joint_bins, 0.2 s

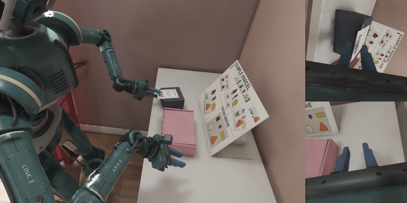R joints 53 52 -78 118 9 -62 -104, 532 -182 137, 82 8 -57, 9 -100 0, 30. L joints 42 60 -90 119 -29 -69 18, 471 268 80, 92 12 -36, 36 5 93, 22. Torso joints 438. Base. Camera 390 -603 764, 5 76 -65, 100 -3 5

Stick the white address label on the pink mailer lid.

128 128 128 128 128 128 128 70 128 128 128 128 128 128 128 1 128 128 128 128
